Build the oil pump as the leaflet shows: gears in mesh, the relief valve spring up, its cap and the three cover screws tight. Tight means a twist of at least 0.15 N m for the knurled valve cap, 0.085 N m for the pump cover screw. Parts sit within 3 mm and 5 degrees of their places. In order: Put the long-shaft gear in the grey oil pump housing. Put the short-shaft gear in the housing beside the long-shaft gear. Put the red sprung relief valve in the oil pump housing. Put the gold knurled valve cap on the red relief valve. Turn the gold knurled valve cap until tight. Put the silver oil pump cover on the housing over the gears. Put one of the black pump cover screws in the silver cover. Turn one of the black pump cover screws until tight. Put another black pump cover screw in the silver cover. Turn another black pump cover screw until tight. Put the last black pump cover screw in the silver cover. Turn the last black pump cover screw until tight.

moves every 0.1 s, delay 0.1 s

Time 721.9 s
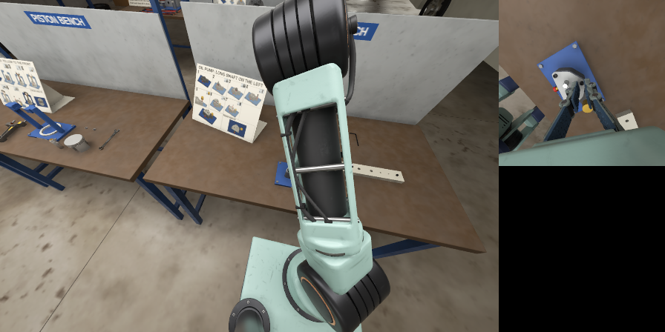C555 R560643355501600500535500594014e518519299

R500500500500442500500
R501500500500441500500
R500500500499442501500
R500500500499442501500e517495497
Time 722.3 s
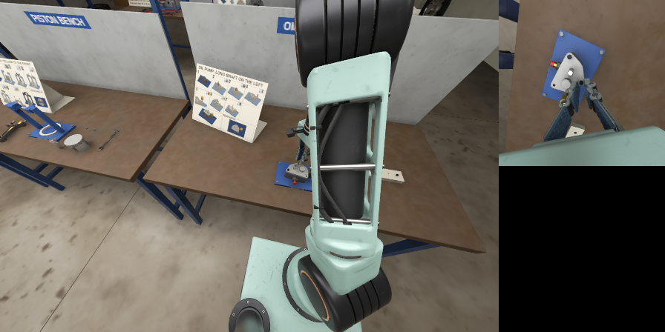C555 R560643355501600500450501586014e527515297

R500500500500442501500
R499500500500442501500
R500500500500442500500
R501500500500442500500
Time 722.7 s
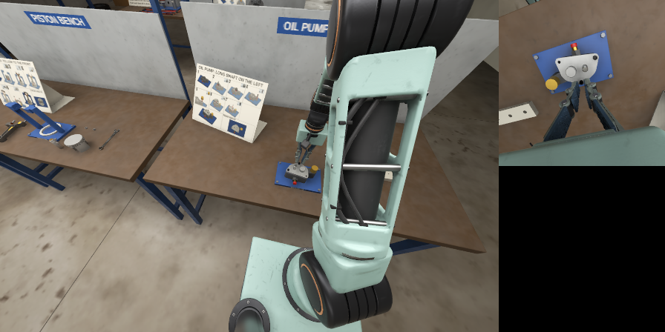C555 R560643355500600500401501516014e535513296

R500500500500442500500
R500500500500442500500
R500500500500442500500e513499498
R500500500499442501500
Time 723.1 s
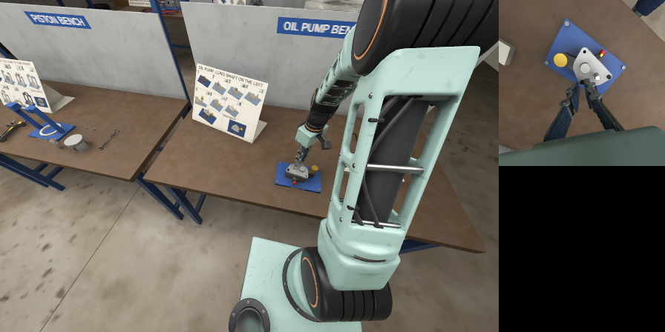C555 R560643355501600500426501433014e542512294

R500500500499442501500
R500500500500442500500
R500500500500442500500
R500500500500442500500
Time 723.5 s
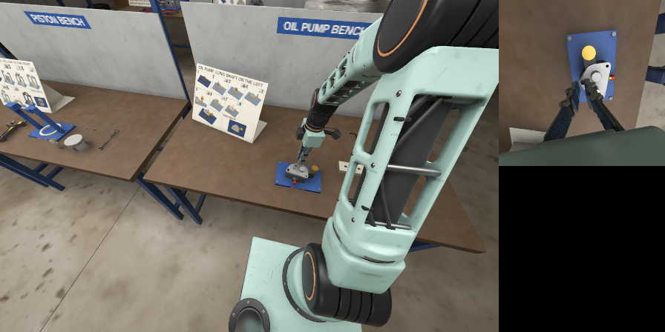C555 R560643355501600499505499400014e549512293

R500500500500443501500
R500501499500444501500e512501499
R500506499500457500500
R500512499500471500500
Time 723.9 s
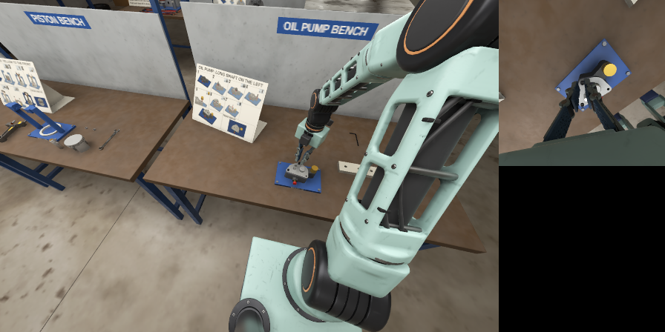C555 R560643355500600499579499439014e555512293

R501510499500484500500
R501504499500493500486
R499501500500497500500
hold
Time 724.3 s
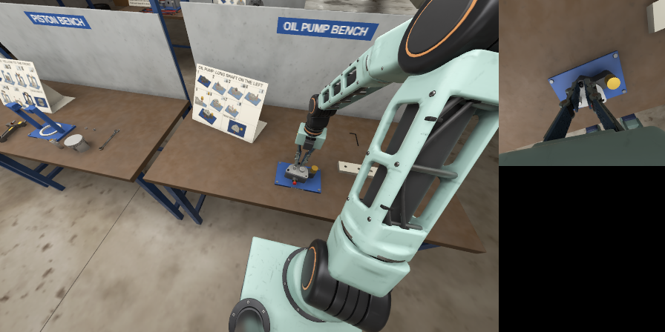C555 R560647354501600499594499465011e557514294

hold
hold
hold
R500501500500502500500
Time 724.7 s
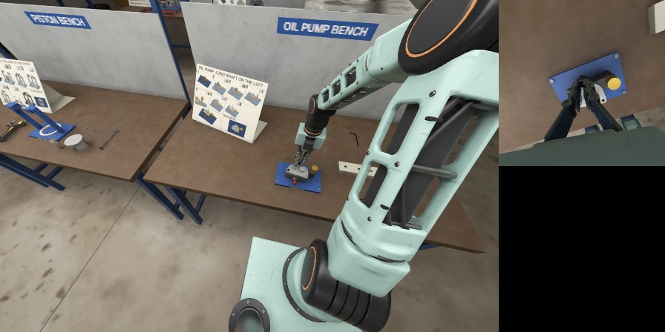C555 R560647355501600499594499466008e558514294

R500501500500511500500
R500501500500522500500
R500501500500536500500
R500501500500549500500
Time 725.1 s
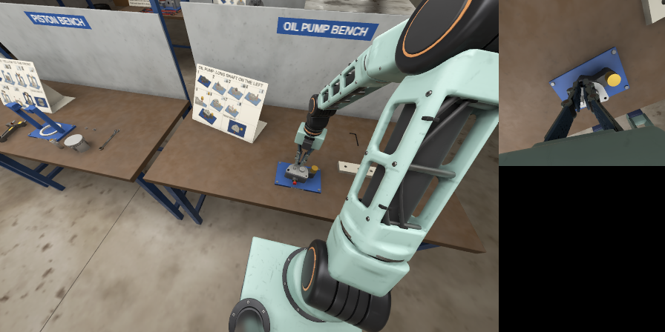C555 R560647355501600499587499451008e556514294

R500501500500555500500
R500501500500556500500
R500501500500555499500
R500501500500555499500
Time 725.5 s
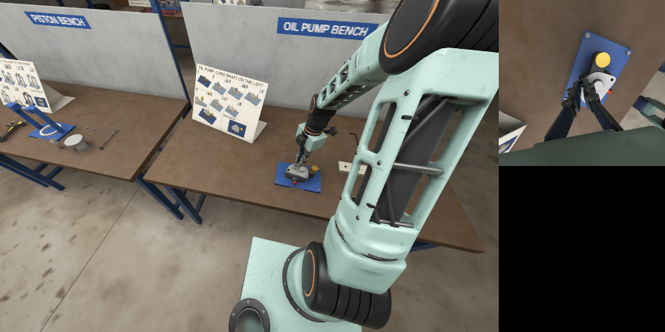C555 R560647355500600500527500404008e551513295

R500501500500556499500e481501503
R500501500500556500500
R500501500500556500500
R500501500500555499500
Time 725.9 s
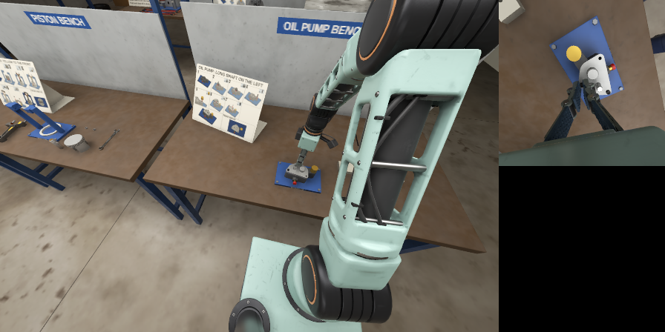C555 R560647354500600500446500416008e544513296

R500501500500555499500
R500501500500554499500e480503504
R500501500500555500500
R500500500500555500500
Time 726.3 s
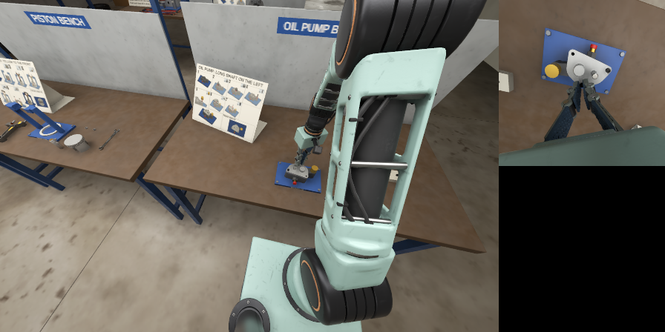C555 R560647354501600500402501483008e536514298

R500500500500555499500
R500500500500555499500
R500500500500555499500e479507504
R500500500500555500500
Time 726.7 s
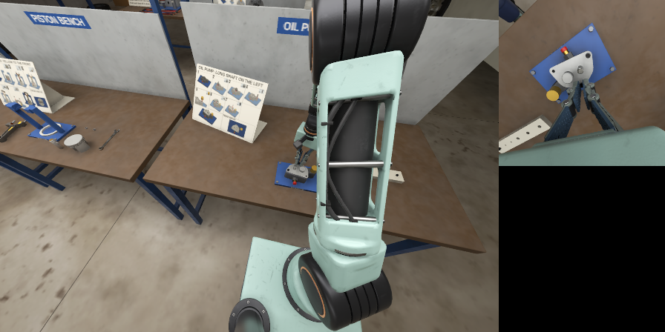C555 R560647354501600499421501562008e529516299

R500500500501554499500
R500500500500555499500
R500500500500555499500e478511505
R500500500500554499500
